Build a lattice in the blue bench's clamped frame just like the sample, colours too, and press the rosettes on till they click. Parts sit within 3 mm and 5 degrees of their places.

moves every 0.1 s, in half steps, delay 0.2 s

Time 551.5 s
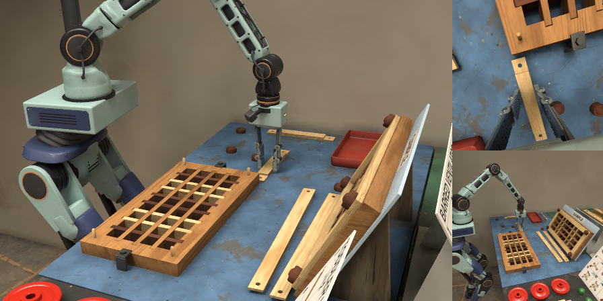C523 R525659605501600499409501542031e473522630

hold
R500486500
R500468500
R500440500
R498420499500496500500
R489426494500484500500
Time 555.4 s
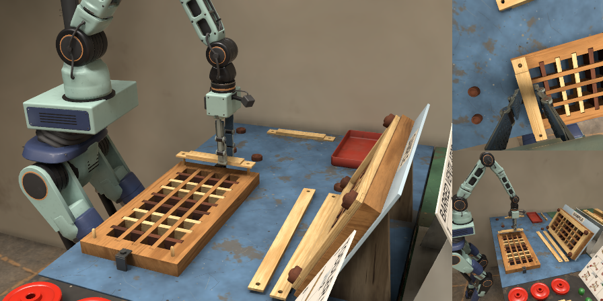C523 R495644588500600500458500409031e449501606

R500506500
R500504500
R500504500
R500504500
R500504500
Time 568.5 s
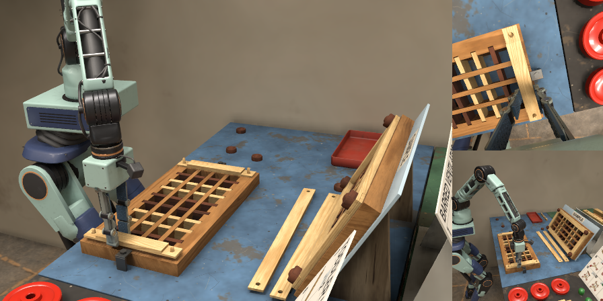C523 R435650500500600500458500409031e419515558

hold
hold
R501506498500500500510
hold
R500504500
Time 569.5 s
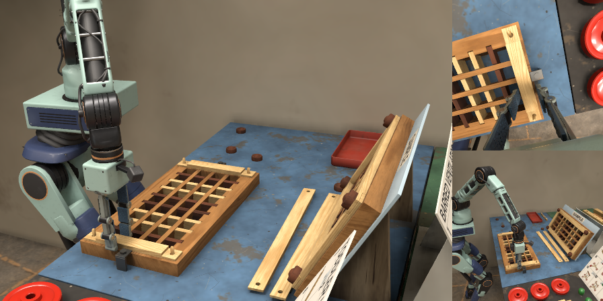C523 R435649500500600499459499409041e419515558

R547460500500474500500
R559480499500468500500
R568496499500464500500
R571502498500462500500
R569500498500462500500
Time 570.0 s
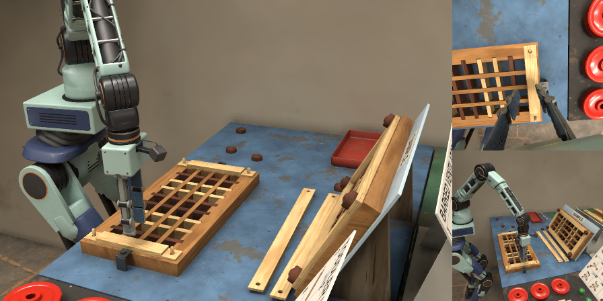C523 R448642500500600499482499402041e422513560

R568500499500462500500
R568500499498464499500
R568502499500464500500
R568500499500464500500
R570500500500464500500
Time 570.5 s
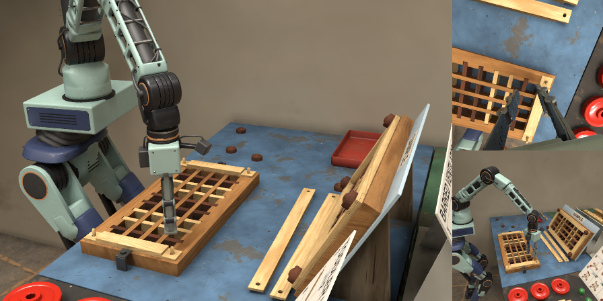C523 R467642500500600499517499402041e429519559

R568500499498462499500
R568502499499462497500
R568500499501464498500
R569500498500464500500
R568500499498464499500
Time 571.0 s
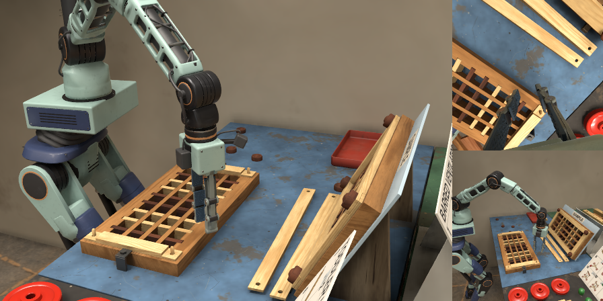C523 R486642500500600500551500414041e437527557

R568500499498464499500
R568500499498462499500
R569502498500464500500
R569502498500464500500
R569502498499462497500
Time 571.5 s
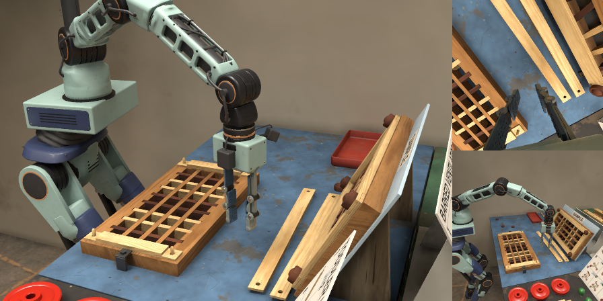C523 R505642500499600499577500437041e446539556

R564506499499466497500
R556518500498470499500
R538528500500480500500
R516530499
R504524497
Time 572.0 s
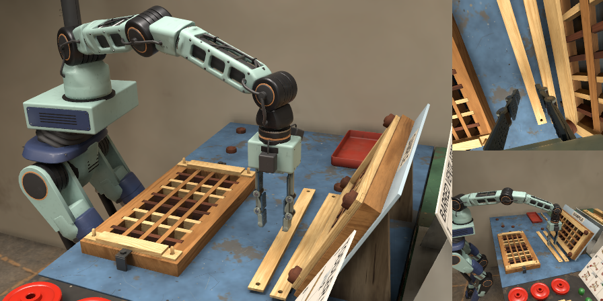C523 R521646500500600500592500462041e457558557

R499514497498500499500
R501506498
hold
hold
hold
hold
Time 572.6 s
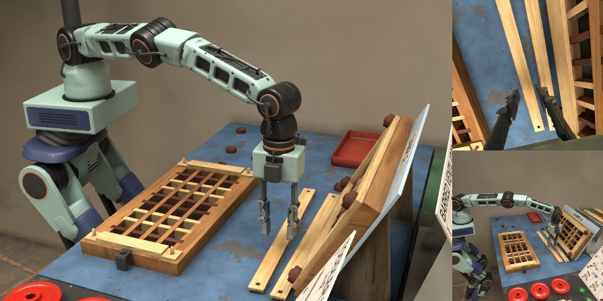C523 R521649499500600499593500462041e457560557

hold
R503504511
R508508520
R513510532
R516514542
R520514549
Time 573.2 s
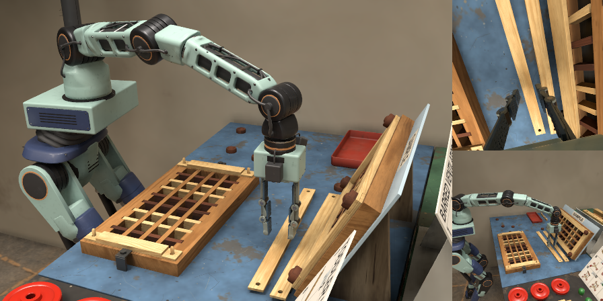C523 R523651504500600499593500462041e458557558

R521516547
R517520541
R513524532
R507522517
R502520505
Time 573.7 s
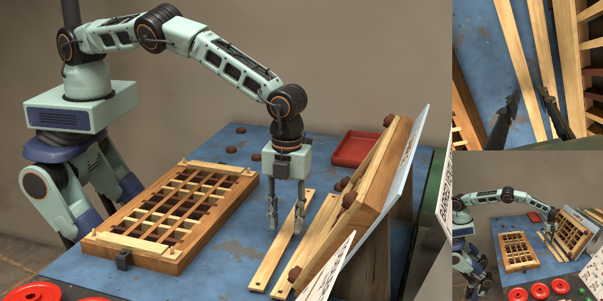C523 R527656515500600499593499462041e460553562

R500514500
R500506500
R500502500
hold
R500500500500500500460
R500498500500500500460
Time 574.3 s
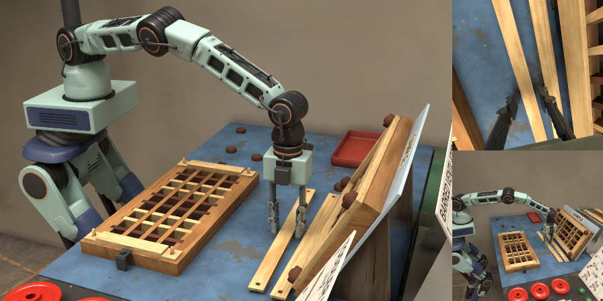C523 R528659516500600499593500462041e461555562

R500500500500500500460
R500500500500500500464
hold
hold
hold
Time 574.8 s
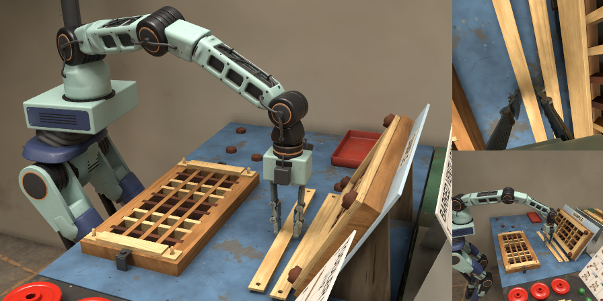C523 R528659516500600499593500462031e461555562

hold
R500488500
R500474500
R498448499
R495428502
R474422511
R449436525
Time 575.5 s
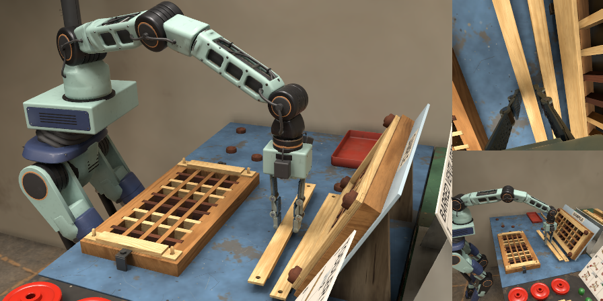C523 R528651515500600499593499462031e459547563

R427462536502502501500
R413486541
R408498542502502501500
R408500542
R407500544
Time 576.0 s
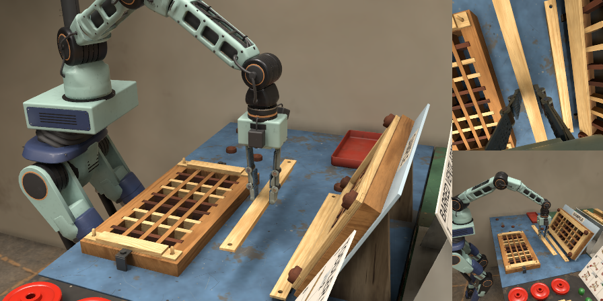C523 R510640524501600499592499461031e445522566

R408500542501502503500
R407498544
R407498544
R408500542502502501500
R408500542
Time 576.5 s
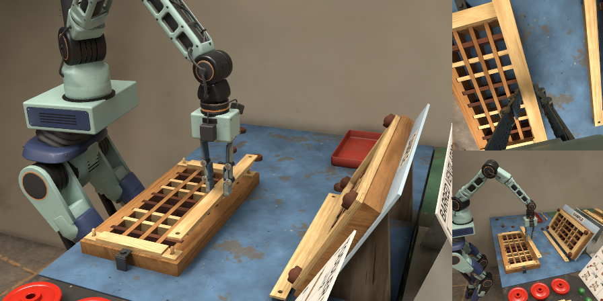C523 R482640537501600498592499460031e431506572

R408498542
R408498542
R408500542501502503500
R411502541
R422504536502502501500
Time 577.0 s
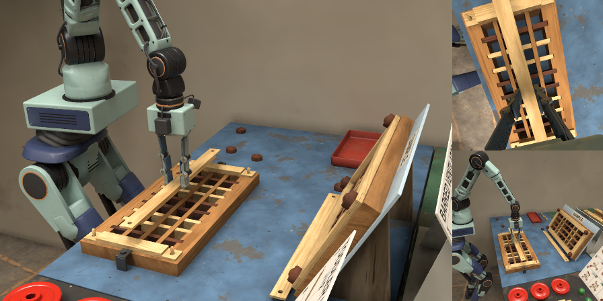C523 R459640547501600499591498459031e419496580

R438506528
R464512517
R485518508
R495514502
R500508500
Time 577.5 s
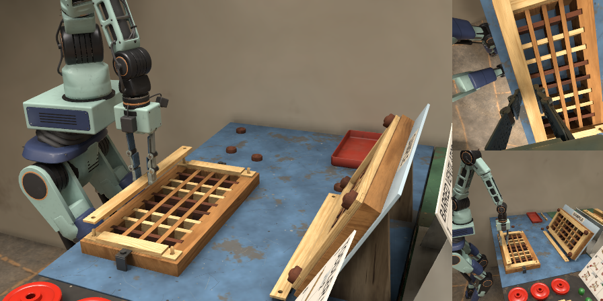C523 R442642555501600499591499458031e414494582

hold
hold
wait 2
R500500500
hold
hold
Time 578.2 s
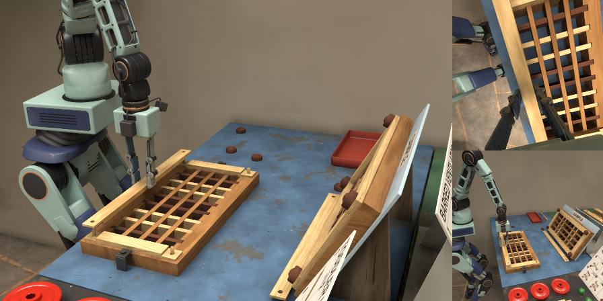C523 R442644555500600499591499458031e414495581

R498504499
R498508499
R500512500
R500512500
R500508500
R502504501
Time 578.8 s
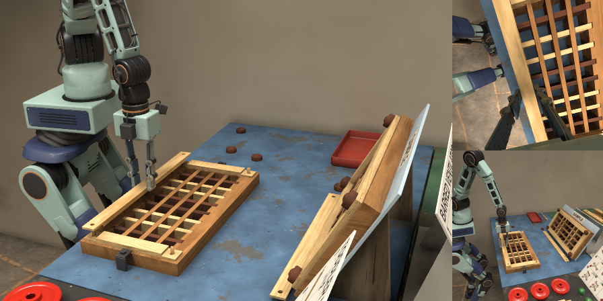C523 R442646555500600499591500458031e416496579

R502504501
R500506500
R498504499
R497502501
R500502500
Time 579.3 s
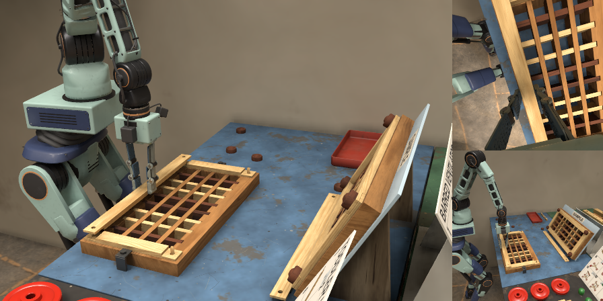C523 R442648555500600499591499458031e417497578

R503504499
R500506500
R497506501
R497508501
R497510501
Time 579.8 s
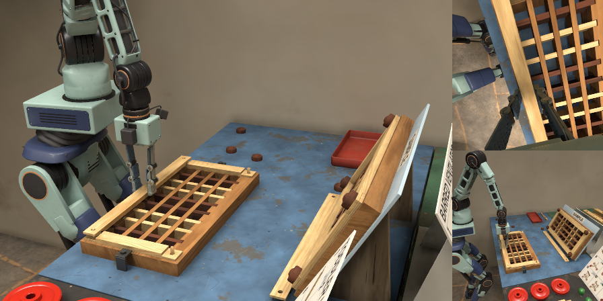C523 R442649555500600499591499458031e418498577

R499512502
R500512500
hold
hold
R498506499500500500510
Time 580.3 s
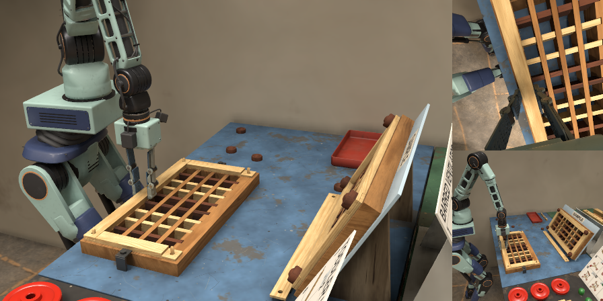C523 R442651555500600499591499458031e419499576

hold
hold
hold
R502498501
R502488501
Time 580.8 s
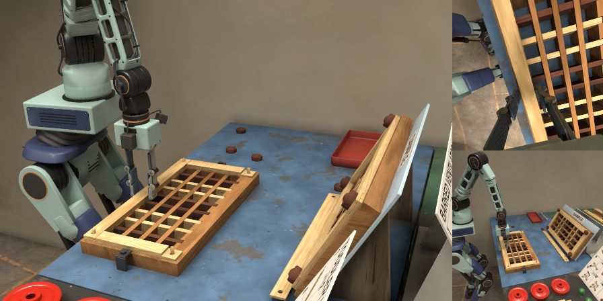C523 R442652555500600499591499458041e419499576

R506476501500500500460
R524460506
R547452509500498500500
R573468516
R594490519502496501500
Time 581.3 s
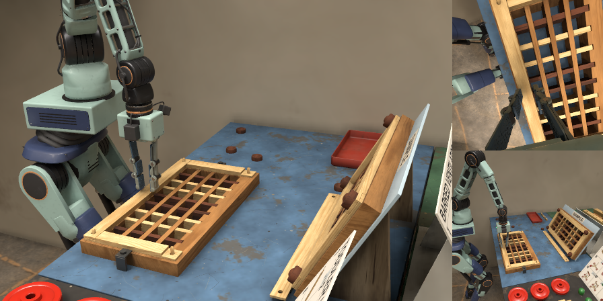C523 R449643556501600499591499459009e417495582

R602500521
R602500521500496500500
R602500521
R602502521501498498500
R602502521501496498500
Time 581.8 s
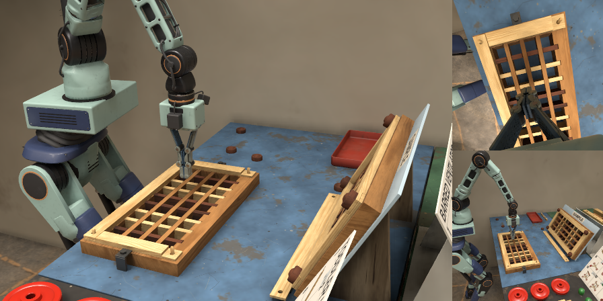C523 R474642562499600499592500461000e431499583

R602500521
R602500521500496500500
R600500520
R595500520499496497500
R587500518
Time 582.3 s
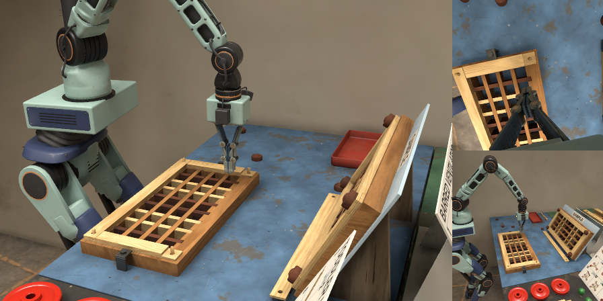C523 R502642568499600500593501464000e446508584

R569500515
R549500510501498498500
R530500507
R519500503
R512500502
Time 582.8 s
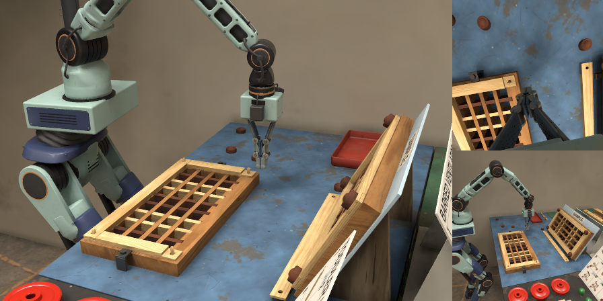C523 R519642571500600500594500466000e455514585

R508500502
hold
R500500500
hold
hold
hold
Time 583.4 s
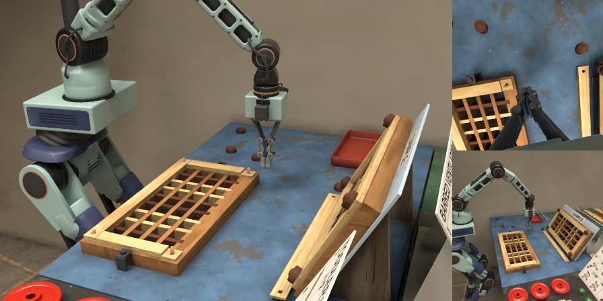C523 R521642572500600500594500466000e456515585

B501497499
B503492497
B506486494
B508480492
B509476491
B510472490
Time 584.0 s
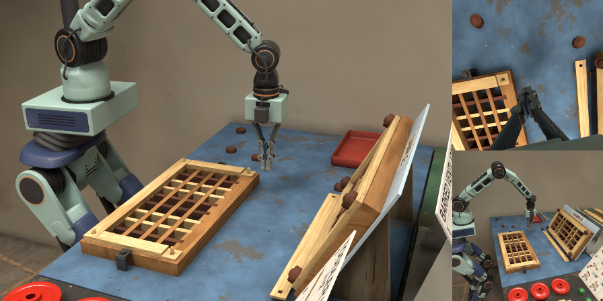C523 R520642564500600500593500465000e455515578

B512468488
B513466487
B513465486
B513465486
B513465487
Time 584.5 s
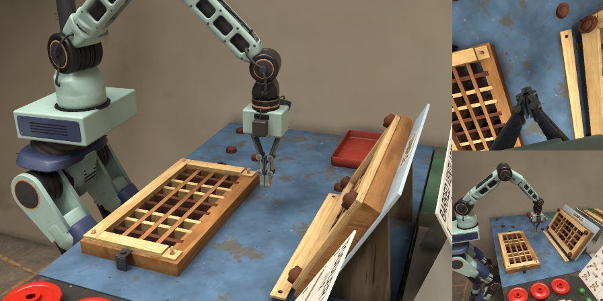C523 R518642539500600500592500460000e453515556

B513467487
B512469488
B510473490
B509477491
B507482492
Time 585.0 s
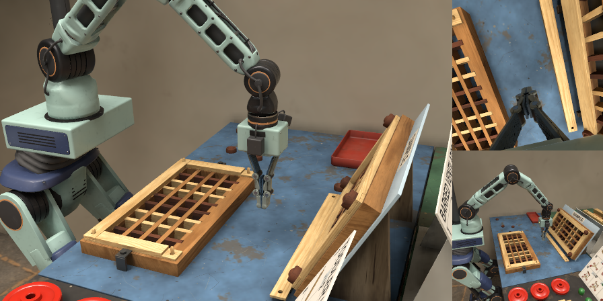C523 R514642512500600500590500456000e451515534

B505487495
B503492498
hold
hold
hold
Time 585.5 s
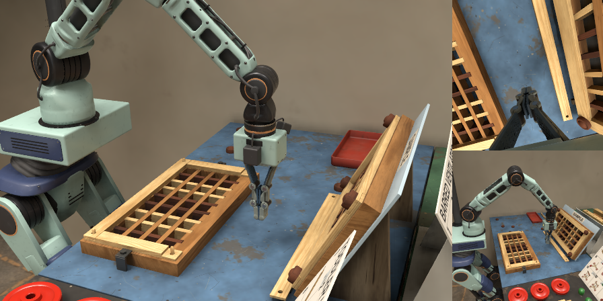C523 R513642505500600500589500454000e449515527

hold
hold
R512500502
R528500503
R552500504500498500500
